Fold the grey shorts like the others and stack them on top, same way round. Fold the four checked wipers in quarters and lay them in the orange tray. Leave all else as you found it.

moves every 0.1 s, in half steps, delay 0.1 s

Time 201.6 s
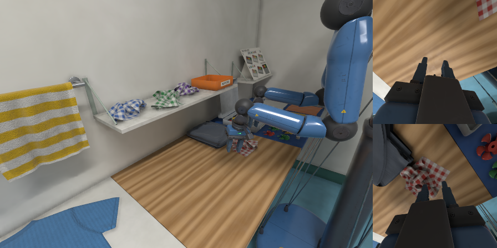C524 R599625505491599507597507523036e676572472 L546618428487598512599512506038e623570383

R579496500499524502500
R576496498499522502500
R570498500501518502500
R562498500501516502500
R549498499501512502500
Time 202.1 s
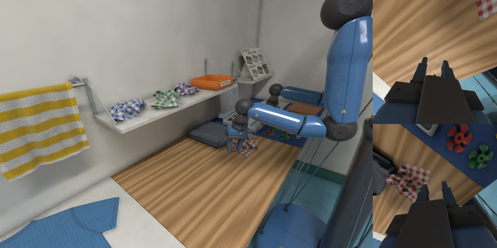C524 R620624505490599509599510503036e695571464 L547618428487598512599512506038e623570383

R533500499500508500500
R519502501
R506500500502502499500
R502500499
hold
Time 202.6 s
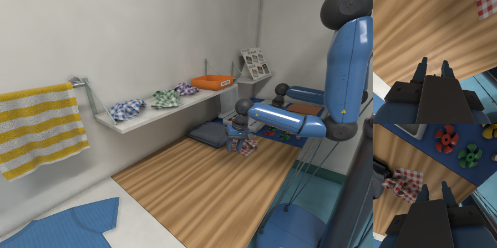C524 R626623505490599510599511497036e701569459 L546618428487598512599512506038e623570383

hold
R500500500500496500500
R498500501499492498500 L501500502500502500500
R498502501499488498500 L503500503500504500500
R496502501501482498500 L503500505498506501500
R496502499501474498500 L506502509498508501500
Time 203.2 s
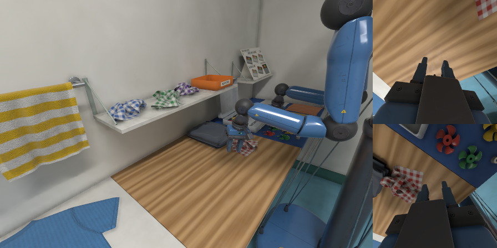C524 R626624505490599509599510503036e701569459 L547618429487598512599512504038e623570383

R494502500501468498500 L509502510498510499500
R494504502501466498500 L509502512498510499500
R492504502503466497500 L509502512498510501500
R492504500503464497500 L509504512498510501500
R492504500503464495500 L510504514498510499500
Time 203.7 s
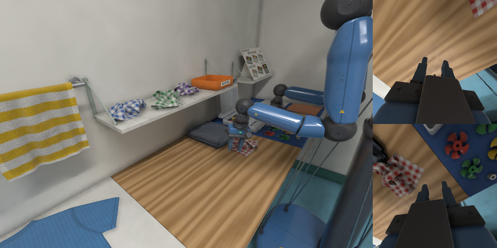C524 R624625505490599508595507532036e699570460 L549619432488599511599512495038e622570382

R492506500503466495500 L510506514498510499500
R492506500501464498503 L510506516498510501500
R494506500501464498500 L510506516498510501500
R494506502503466495500 L512506515500510500500
R492506500503466495500 L512506515500510500500
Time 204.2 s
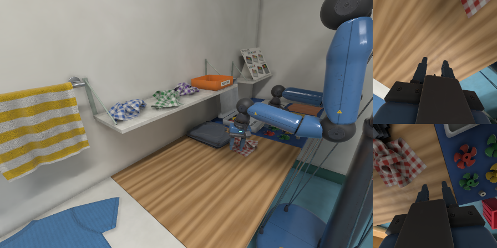C524 R622626505491599507578503563036e697570462 L552621436490599509598512485038e621571382

R492506500501464498500 L512506515498512499500
R492506500501464498500 L511506518498512499500
R490506501503464495500 L513508517498510501500
R490508501503466495500 L513508517498510501500
R492508500501466498500 L513508517498510499500
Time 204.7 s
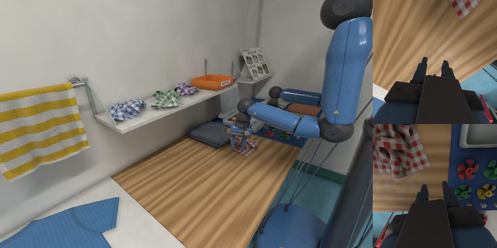C524 R620628505492599507552498586039e695571463 L555623440491599509596511475038e619571381

R492506500501464498500 L513508517498510499500
R492506500503464497500 L513508517498510501500
R492508500503464497500 L513508519498510501500
R490508501501466498500 L513508519499510498500
R487508499499466498500 L516510521499512498500
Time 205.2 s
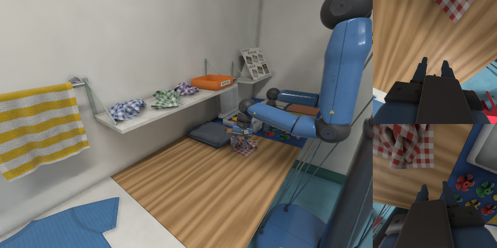C524 R617631505493600506519495598039e692571465 L559625445492599507593510465038e617571382

R487506499499464498500 L517510524499512498500
R487506499500464500500 L519508526501512498500
R485506500500464500500 L522508527501512498500
R485506498500464500500 L523510531499512498500
R485508498498466501500 L523510533499512498500
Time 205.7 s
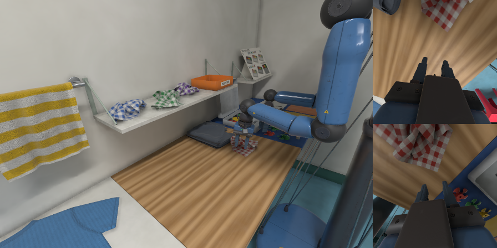C524 R613633505492600504481495598039e688572467 L565628453495600508588508453038e614571384

R483508498498466501500 L523510533501512498500
R483506498500464500500 L525512533501512496500
R483508498500464500500 L526514534501512496500
R485510498498464501500 L523514533501512498500
R485510498498464501500 L523514531501512498500
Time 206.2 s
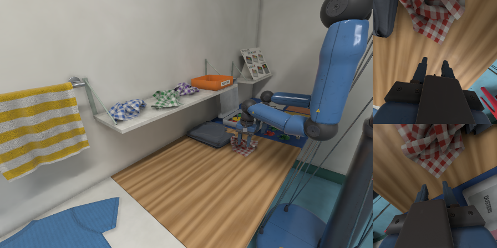C524 R608635504492600500449496586039e684572469 L571632463498600508582506443038e611572388

R485510500500466500500 L522516529501512498500
R487512499500466500500 L519518526499512498500
R489512497501464502500 L519520524499512498500
R491514498499464502500 L516520521501512498500
R493516498498464501500 L513522517501512498500
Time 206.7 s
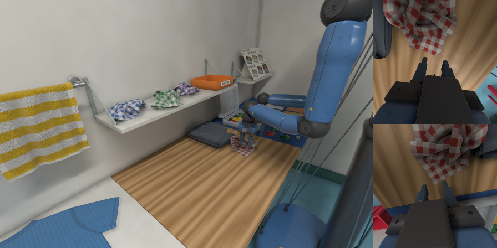C524 R605639504492600496423496563039e680572471 L577637470501600508575505434038e608572393

R494518500500464500500 L510524514501512498500
R496522499500468500500 L506528509501510498500
R498534499500478500500 L505540503499508498500
R500546500500490500500 L502548499
R500546500500496500500 L500544500
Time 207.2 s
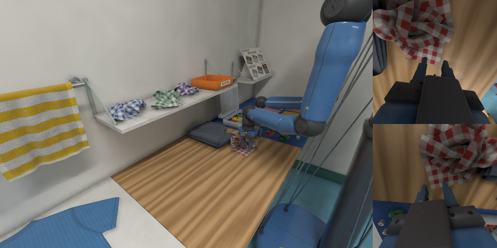C524 R604645504493600494408496540039e678572472 L579645473504600508569504428038e607572396

R500538500 L500536500
R502524499 L500526500
R502514499 L500516500
R500506500
hold
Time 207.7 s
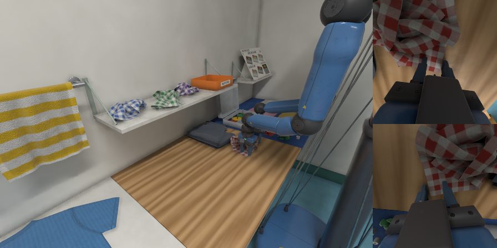C524 R604654504494600493408497538039e676572473 L579654473504600508569503427038e606571398

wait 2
R500502500 L500500500
R500504500 L500502500
R500504500 L500502500
R500506500 L500502500
L500504500
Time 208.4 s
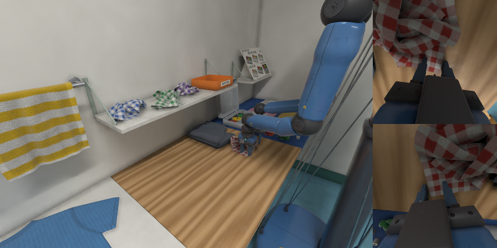C524 R604655504494600494408497539039e675571474 L579655473504600509569504427038e606571398

hold
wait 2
R498504501500500500496 L500504500500500500494
R496504501 L499504502
R494504502501500502490 L495504505500500500490
R493504504
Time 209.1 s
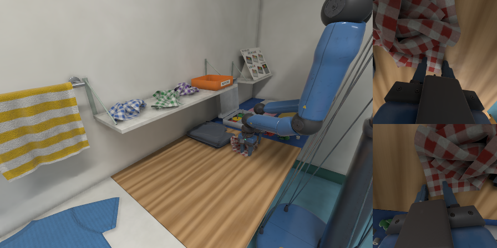C524 R603655504494600494408497539039e675571474 L579655473504600508569503427039e606571398

R493504504498500501490 L493504506502500499485
R493504504498500501490 L495504503
R496506501499500498497 L497504503499500498492
R496506501 L497504503
R496508501500500500494 L497504503500500500495
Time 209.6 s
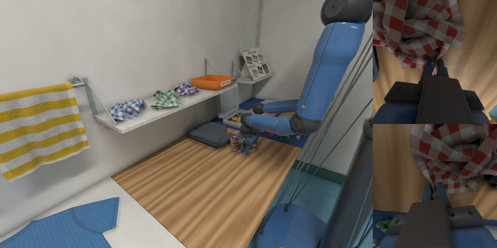C524 R602655505493600494408496539016e673571474 L578654475504600509569504427015e605571400

R494506502 L495504505
R496508501498500499497 L495504503498500501497
R495508503 L495502503
R493508504 L495504505499500498500
R493506504 L495504505499500498495
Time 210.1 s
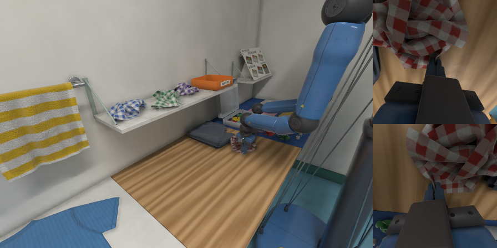C524 R600655505494600494408497539007e672571475 L577654475503600508569504427004e605571401

L495504503
hold
R500508500
L500504500
hold
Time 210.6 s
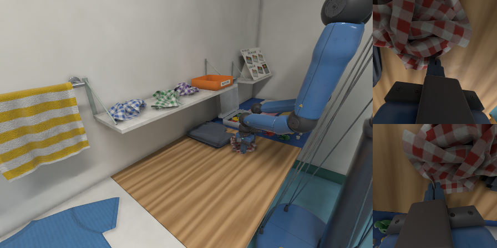C524 R599655506494600494408497539007e671571476 L576654476504600508569503427002e604571402

hold
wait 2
R500502500500502500500 L499500498500500500500
R502496501502506499500 L499494496500498500500
R505482503502512499495 L498480494499494502500
R507466504503516497500 L499466490495490503500
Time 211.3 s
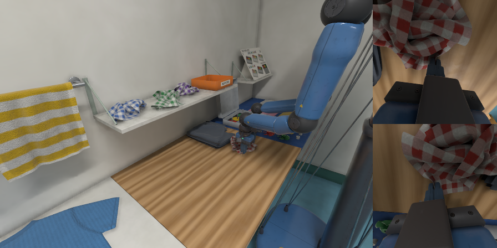C524 R600654506494600495409496541004e672571475 L576654476504600508569504428002e605571401

R510454506505520497500 L498454486493488504500
R512444505507524496500 L495444483493486506500
R514438507508524498500 L493438483496488507500
R513434509508522500500 L488436487498490507500
R513432511507516502500 L484434488502496506500
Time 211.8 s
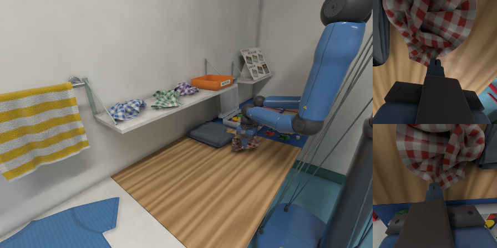C524 R602641507495600501418496558003e677572473 L575640472498600504576504436002e607572397

R511432511505508505500 L482432486504502507500
R513432511506504507500 L480430487506506509500
R511430511508504508500 L480430489506506509500
R508430508508506506500 L481430491506504507500
R506428507506506507500 L481430493506504509500
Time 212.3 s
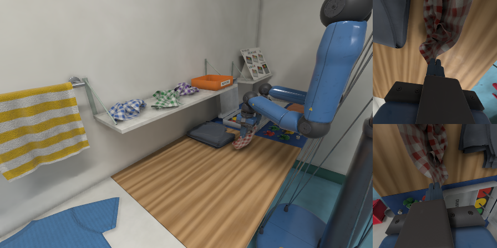C524 R606621510490599509424487564002e683572470 L570621469491599509575513435002e609572392

R500428506509502510500 L481428497507504511500
R493428506512500513500 L482428503510502514500
R489428507512500515500 L481428505514500515500
R486428508514500515500 L483428505514500515500
R484430509514500513500 L481428507512500515500
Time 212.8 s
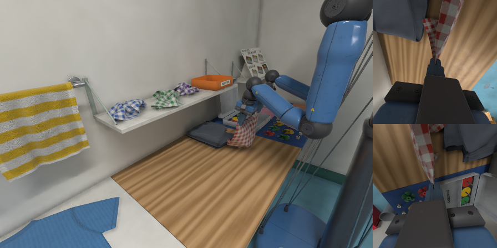C524 R605601512480596518428473564002e685572469 L564601468480596518571527435002e609572390

R480432510512500513500 L482432509512500513500
R480444510509500512500 L486444510511500511500
R483456507509500510500 L488458509508498508500
R488470503506500507500 L491470506506500507500
R494482502503500503500 L497482503
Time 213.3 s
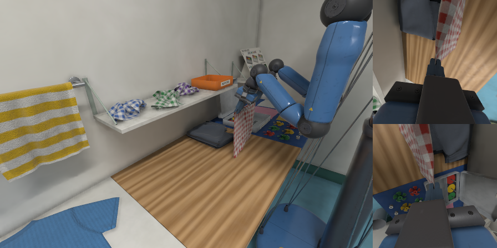C524 R600584514469591528432458561003e681572471 L560584470469591528568542439002e608572392

L498492501
hold
R500500500 L500500500
hold
hold
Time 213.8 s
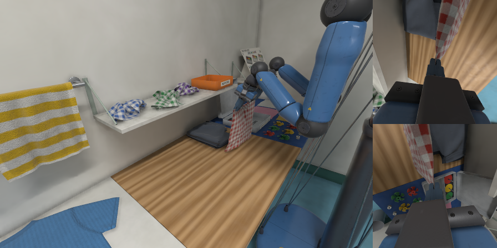C524 R600582515468590529433456560003e680572471 L560581471468590529567544439002e608572393

hold
hold
hold
B499502498
B497506495
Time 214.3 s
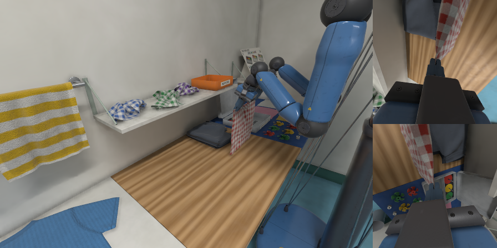C524 R600582515468590529433456560003e680572471 L560581471468590529567544439002e608572393

B495511490
B492516486
B490521483
B488526480
B486529476
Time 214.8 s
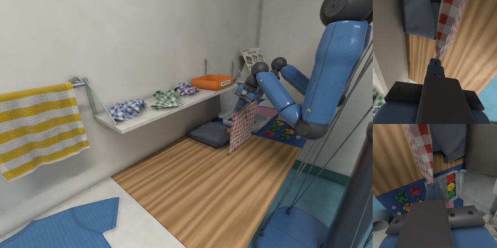C524 R602582510469590530436457563003e680572463 L560581468469590530564543437002e605572388

B484533473
B484536471
B483539468
B481541466
B480543464
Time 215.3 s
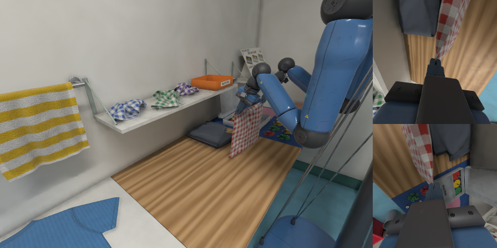C524 R605582496472590534443456569003e678572440 L559581458473590534557544430002e595572374

B480545463
B480546462
B479546462
B479546462
B479545462
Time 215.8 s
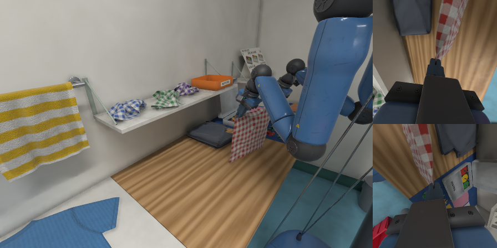C524 R608582477478590537453456577002e672572412 L556581446478590538546544423002e580572358

B480544463
B481543465
B482541467
B483537469
R499500502500502500500 B484534471
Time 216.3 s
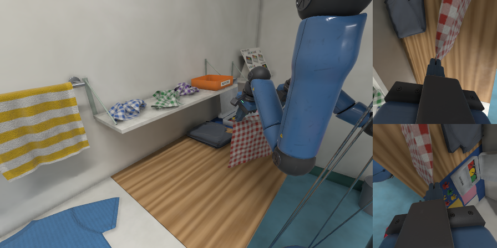C524 R607581458483590540465456583002e662572385 L552581435483590540535544417002e563572345

B485531474
B487527478
B489523481
B491519484
B493514488
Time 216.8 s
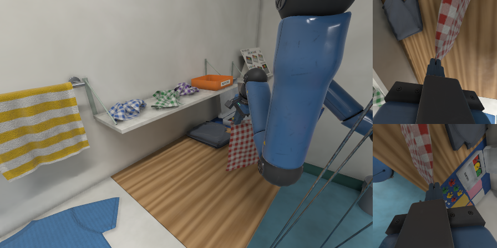C524 R605581446487590542473456586002e653572367 L549581428487590542527544414002e551572337

B496509492
B498505496
hold
hold
hold
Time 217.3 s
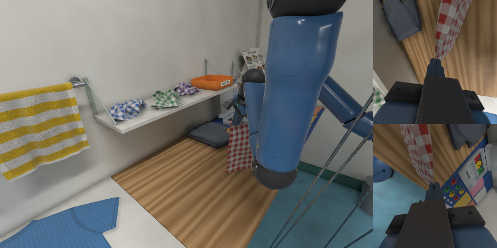C524 R605582443489590542476456587002e650572363 L547581427489590542524544413002e547572335

hold
hold
hold
R497500503 L497500503
R493500506 L494500510
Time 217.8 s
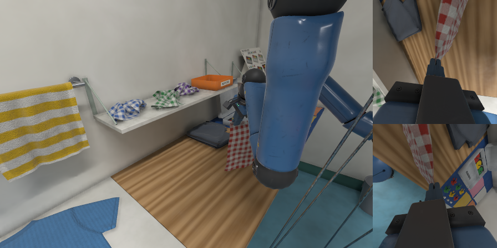C524 R605582443489590542476456587002e650572363 L548581427488590542524544413002e548572335

R489500511500502500500 L488500518500502500500
R484500517499504502500 L482500526499504502500
R477500521 L474500536
R470498527499504502500 L468498542499504502500
R468500527499504502500 L464498545499504502500
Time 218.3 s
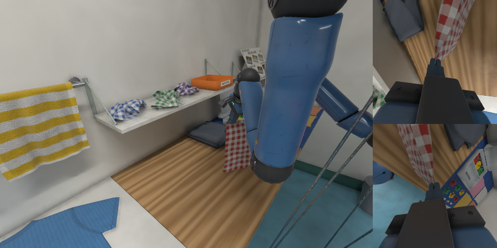C524 R601582446488590542478457587002e647572367 L543582433488590542522543413002e548571341

R468500527499504502500 L466500544499504502500
R468498527499506502500 L466500544499506502500
R470498527499506502500 L466500544499506502500
R469500525499506504500 L464500543499506504500
R469500525497508505500 L464500543499508504500
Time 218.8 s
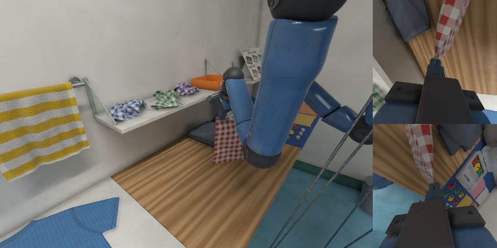C524 R592582454489591541483458589003e640570376 L534582445489591540517542411002e546569353

R469500523495510505500 L464500543497510505500
R470504519495512505500 L463502539495512505500
R476512502495514505500 L474512519493512506500
R485520483493512504500 L484520496493512504500
R495528466492506502500 L495528472494508502500
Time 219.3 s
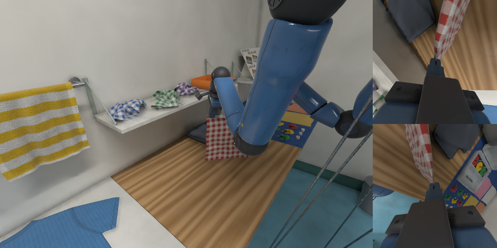C524 R583584459489592538495462592003e634568381 L524584455488592537505538408002e542566363

R503534456494502500500 L501534456494502500500
R503534451494502500500 L503534451494500500500
R502534452494500500500 L503534451494500500500
R502534454493500498500 L502536454493500498500
R502536454491500498500 L502536454493500498500
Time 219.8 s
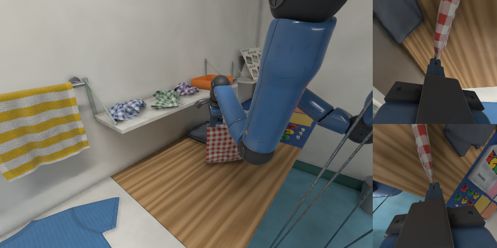C524 R583592448489594533497467594003e639570375 L524592445489594532503533406002e543569354

R502538454491500498500 L502536454491500498500
R502538454493500498500 L502538454491500498500
R503538456493500498500 L503540456493500496500
R503540456491500498500 L503540456493500496500
R503540458491500498500 L501540456491500498500
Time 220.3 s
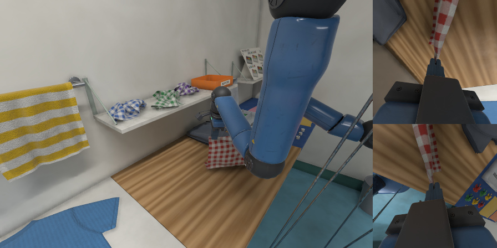C524 R584603435492596526496474596003e644571368 L524603432492596526504526404002e545571343

R501540456491500498500 L501540456491500498500
R501538456491500498500 L503538456493500498500
R502536454493500498500 L503536456493500498500
R503536451493500498500 L502534454491500498500
R503534451493500498500 L503534451491500498500
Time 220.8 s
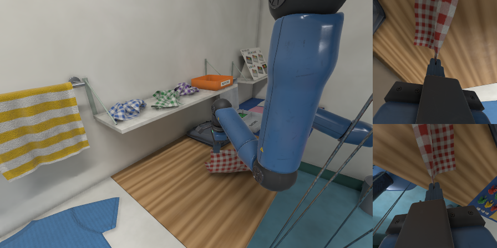C524 R584614423494598519496481598002e649572363 L525614420494598519505519402002e547572333

R503534456491500498500 L502536454493500498500
R502536460491500498500 L502536460493500498500
R500534471493500498500 L500534471494500500500
R501530481495500497500 L501530481496500499500
R499522490496500499500 L501522489496500499500
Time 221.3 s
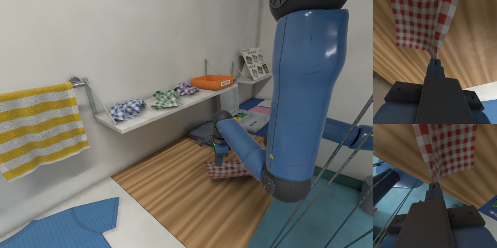C524 R585624411496599512496488599002e653572360 L526624408496599512505512401002e549571325

R499514496 L501514496
R500506500 L500506500
hold
hold
hold
hold
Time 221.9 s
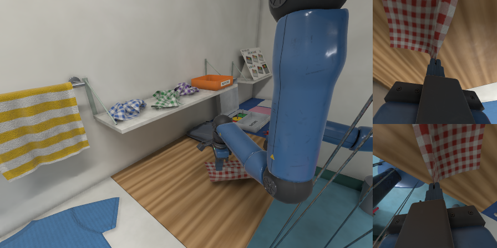C524 R585628410497599510496490599002e653572360 L526628407497599510505510401002e550571324

hold
R499500502 L499500502
R500500506 L498500507
R498500515498500499500 L498498515498500499500
R498500523 L498500523
R496502530496500501500 L496502530496500499500
R493502537496500501500 L495504535
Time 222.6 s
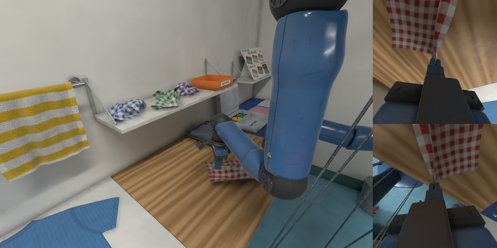C524 R585628413497600509495491599002e651572361 L525628410497600509505509401002e548572328

R494504541496500499500 L494504539496500501500
R494506541 L494506541496500501500
R496508538498500499500 L494506541496500499500
R496508538496500499500 L496508540496500499500
R496510538494500502500 L496510538496500499500
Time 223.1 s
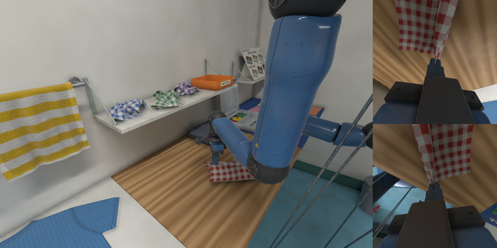C524 R583629424498600505495495600002e644571367 L523629421497600505505505400002e545571341

R496514538494500502500 L496514538494500500500
R497518536494500500500 L497518536494500500500
R500524531491500498500 L500524531492500500500
R499528527492500500500 L499528527492500500500
R499530525494500500500 L499530525492500500500
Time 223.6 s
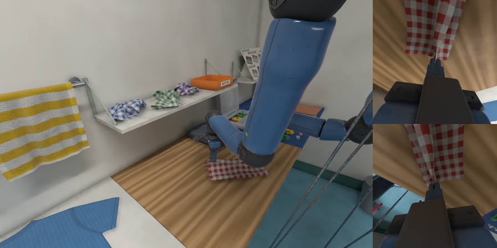C524 R582634434498600498495502600002e637570376 L523634431498600498505499400002e542569354

R500530525494500500500 L500530525494500500500
R501530527492500500500 L500530525494500500500
R499530525492500500500 L499530525494500500500
R499530525494500500500 L499530527494500500500
R499530525496500499500 L499530525494500500500
